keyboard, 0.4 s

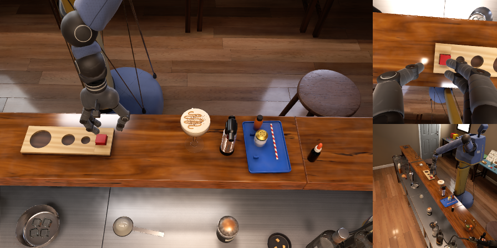R -252 941 603, 0 99 -11, -100 0 1, 50, tips 0 -37 177, 15 36 179, -15 35 178. Base. Camera 1308, 0 84 54, 100 0 0

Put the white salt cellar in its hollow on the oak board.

> d94 r42 w33 k17 q3 l1 z7
